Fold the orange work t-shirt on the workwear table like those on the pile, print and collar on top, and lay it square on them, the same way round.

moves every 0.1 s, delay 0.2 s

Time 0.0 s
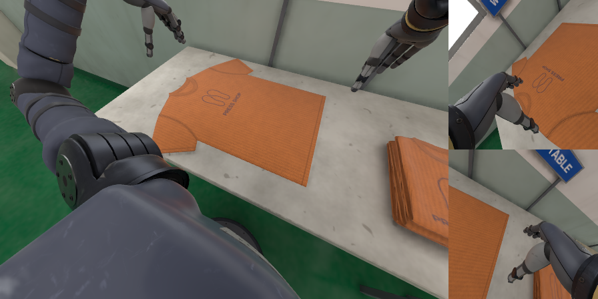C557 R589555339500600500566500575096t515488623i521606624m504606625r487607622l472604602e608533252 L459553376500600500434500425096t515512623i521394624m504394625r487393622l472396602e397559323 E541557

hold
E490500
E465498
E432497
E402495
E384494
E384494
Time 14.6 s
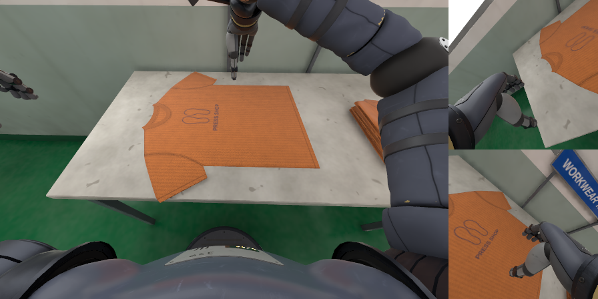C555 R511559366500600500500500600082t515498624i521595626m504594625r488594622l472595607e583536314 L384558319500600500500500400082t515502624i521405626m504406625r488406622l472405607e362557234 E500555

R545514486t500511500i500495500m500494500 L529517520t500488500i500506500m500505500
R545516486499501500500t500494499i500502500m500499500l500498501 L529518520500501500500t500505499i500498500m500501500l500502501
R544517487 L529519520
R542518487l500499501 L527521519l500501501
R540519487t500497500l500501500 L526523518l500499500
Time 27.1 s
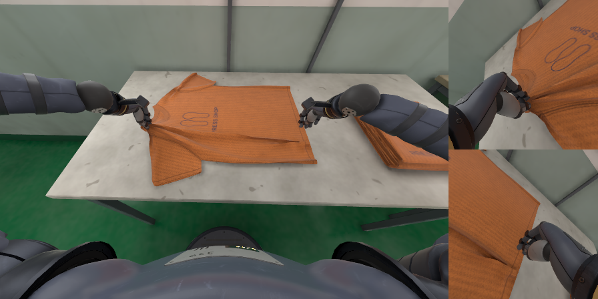C555 R578606351500600500503500600000t514560617i523550622m504546621r488551622l472553609e634559268 L427607355500600500497500400000t516466625i522451625m505451626r488454621l473413610e380520276 E500555

Ri502504502
Rt497482506i502504502
Ri502505503
Rt496483506
Ri502505502m498506503
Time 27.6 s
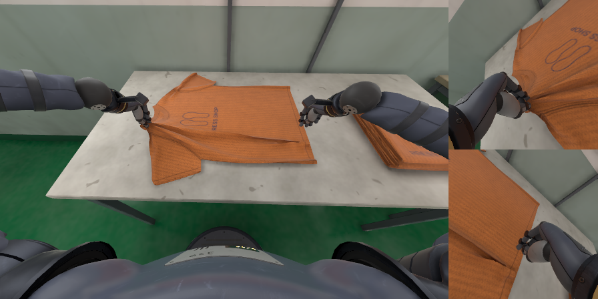C555 R578606351500600500503500600000t515558616i524550623m504547621r488551622l472553609e634559268 L427606356500600500497500400000t516466625i522451625m505451626r488454621l473413610e380519277 E500555

R500500499500504500500t496479506i503508503m498511504r499505501l499504501
R501500498500510500500t495463508i503524505m497525506r499520503l497518503
R501500498500514500500t494450506i503534504m497539505r499531502l498534501
R501501498500515500500t498459501i500530500m500531501r500530499l501533498
R501501497500515500500t502476499i499519498m502518499r501519498l503521496
R502501497500515500500i498511497m503511498r501511498l502510497
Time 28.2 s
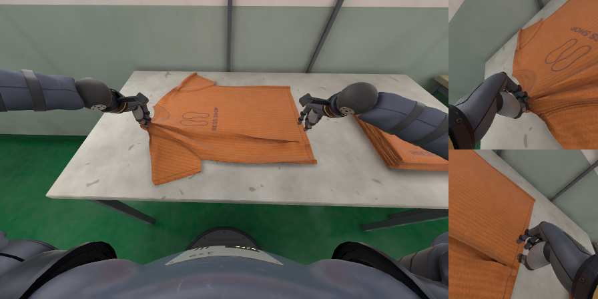C555 R578606351500600500515500599033t510524624i528573629m501571627r487570625l469572612e633559269 L427606356500600500497500400000t516466625i522451625m505451626r488454621l473413610e380519277 E500555

R502501497500514500500t502497500i497505498m502506499r501507499
R502501497499514500500t502500501i496502499
R502501497499515500500
R502502497500515500500
R502503497500515500500t501501500
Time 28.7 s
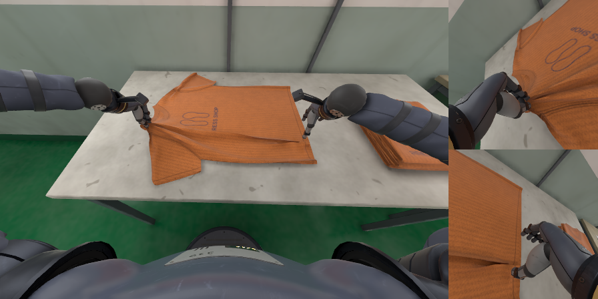C555 R579606349499600500542500591078t512500624i524593626m504593625r488592622l472594607e631560273 L427606355500600500497500400000t516466625i522451625m505451626r488454621l473413610e380519277 E500555

R501503496500514500500i499499500
R501504497500514500500
R501504497499515500500t501500500i499499499
R502504497499515500500
R501505497500515500500
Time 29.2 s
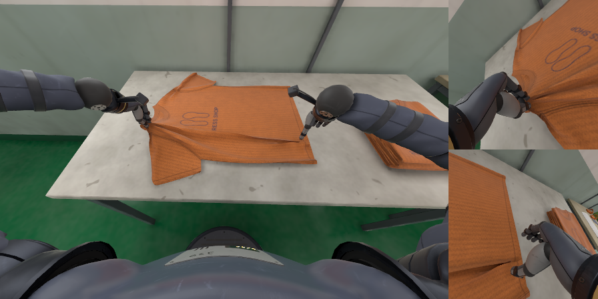C555 R580608347499600500565500576077t514501624i522593626m504593625r488593622l472594607e628562278 L427606355500600500497500400000t516466625i522451625m505451626r488454621l473413610e380519277 E500555

R501506497500515500500e494501509
R501506497499514500500
R501506498499514500500
R500506498500515500500
R501506498500515500500e494498509
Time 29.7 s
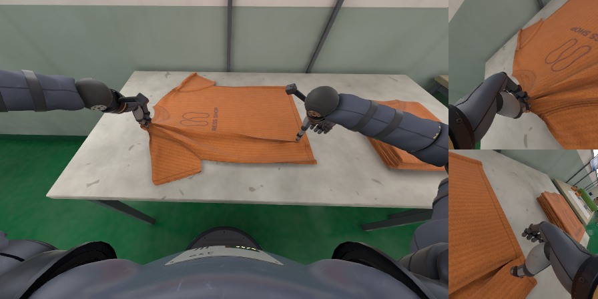C555 R581611346499600500584501554076t515501624i521592625m504593625r488593622l472594607e625564283 L427606355500600500497500400000t516466625i522451625m505451626r488454621l473413610e380519277 E500555

R501507498500514500500e495492509
R500506498500514500500e495491509
R500506498500515500500e494493509
R500506499500515500500e493496509
R500506499499515500500e493495509
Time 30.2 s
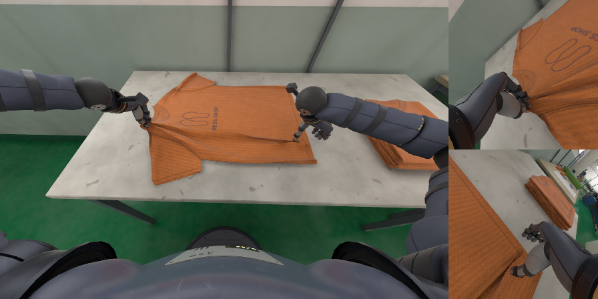C555 R581614345498600500596502529076t515501624i521592625m504593625r488593622l472594607e622562288 L427606355500600500498500400000t516466625i522451625m505451626r488454621l473413610e380519276 E500555

R500506499499515501500e493493509
R500505499500514501500e495492507
R500503499500510500500e495494506
hold
R500500500500501500500
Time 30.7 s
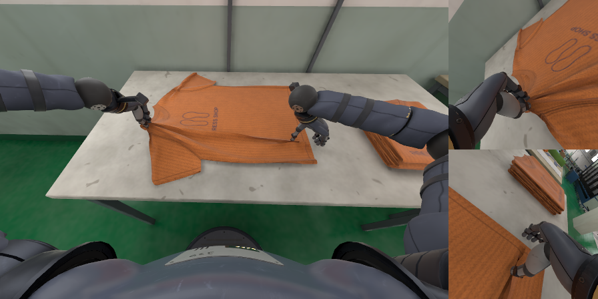C555 R582617344497600500600503501076t515501624i521592625m504593625r488593622l472594607e618559293 L427606355500600500498500400000t516466625i522451625m505451626r488454621l473413610e380519276 E500555

hold
hold
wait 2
R502502500
R504506499
R504509498
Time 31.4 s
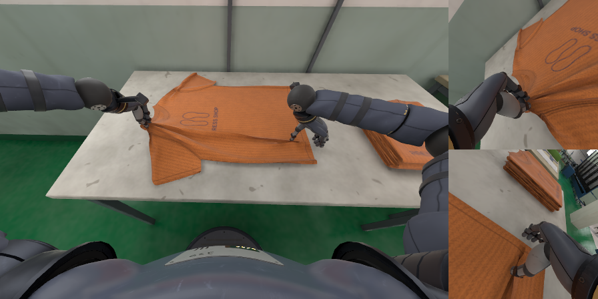C555 R581618344498600500600502497076t515501624i521592625m504593625r488593622l472594607e617558294 L427606355500600500497500400000t516466625i522451625m505451626r488454621l473413610e380519277 E500555

R501509499
R500508500
R499506500
Rt501501500m501500501
Rm501499501
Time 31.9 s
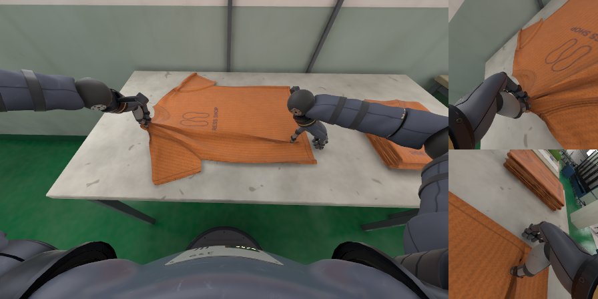C555 R583622344498600501600502497077t514501624i521592625m503593624r488593622l472594607e618560293 L427606356500600500497500400000t516466625i522451625m505451626r488454621l473413610e381519277 E500555

R500504500
R500503500
Rt501500501m500499502
Rm500498502
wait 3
Rt500503500i500493501m500495500r500496500l501490502
R498503500t500502500
R497503500i500494500r500496500l500492501
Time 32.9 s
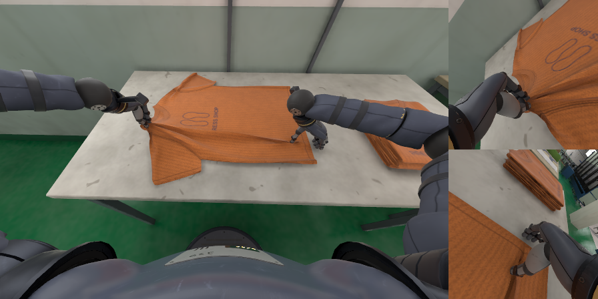C555 R583621344498600500600502497076t515501625i521592625m504592626r488593622l472594607e618560293 L427606356500600500497500400000t516466625i522451625m505451626r488454621l473413610e381519277 E500555

R496503500t500503500i500497500r500496500l500495500
R496503500i500497500r500496500l500496500
R496503500t500503500i500495500m500495500r500496500l500495500
R496503500t500503500m501500500r500495500l500495500
R496503500t501503500i500495500r500495500l500495500
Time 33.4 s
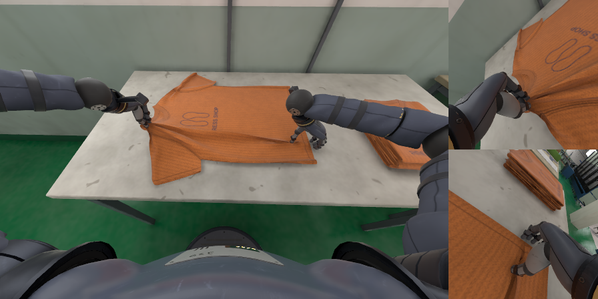C555 R582621344498600501600502497069t515504625i521584626m504592626r488586622l473581609e617560294 L427606356500600500497500400000t516466625i522451625m505451626r488454621l473413610e380519277 E500555

R496502500t501503500i500495500r500495500l500495500
R496502500t500504500i500495500m500499500r500495500l500495500
R496503500t500504500i500494500m499500500r500495500l500495500
R495503500t500504500i500494500r500495500l500495500
Rt501505500i500494500m500499500r500494500l500495500
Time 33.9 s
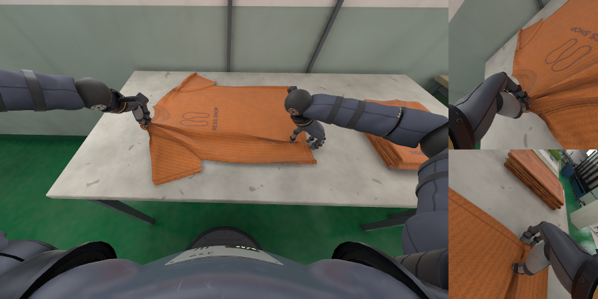C555 R580621344498600501600502497061t515509625i521576626m504594625r488579622l472573609e616560294 L427606356500600500497500400000t516466625i522451625m505451626r488454621l473413610e380519277 E500555

R496503500t501504500i500493500m500499500r499494500l500495500
R496503500t501505500i500493500r499494500l500495500
R496503500t501505500i500492499r500494500l500495500
R496504500t500505500i500490499r500494500l500495500
R496503500t500505500i500491499r500494500l500495500
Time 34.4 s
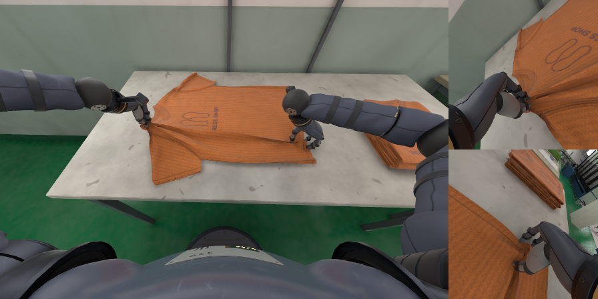C555 R579621344498600501600502497054t514514624i521572626m504595625r487571622l472566609e616560295 L427606356500600500497500400000t516466625i522451625m505451626r488454621l473413610e380519277 E500555

R496503500t501505500i500493500r500494500l500494500
R497503500t501505500i500494500r500494500l500494500
R497503500t501505500i500494500r500494500l501494500
R497503500t501505500i500493499r500494500l501494500
R497503500t501505500i499493499r500494499l500494500
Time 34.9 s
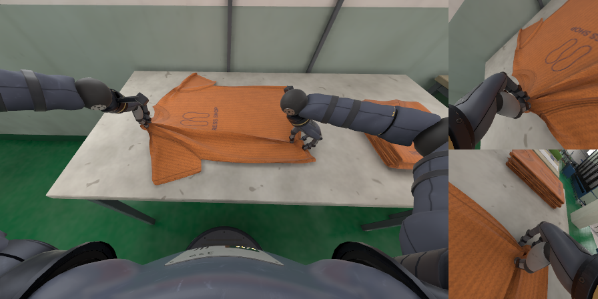C555 R577621344497600501600503497041t514521624i521560626m504595625r487561622l472557609e615560296 L427606356500600500497500400000t516466625i522451625m505451626r488454621l473413610e380519277 E500555

R497504500t501505500i499494499r500494499
R497503500t501505500i500495500r500494500
R497503500t501505500i500495499r500495500
R497504500t500505500i500495499r500496500
R497503500t500505500
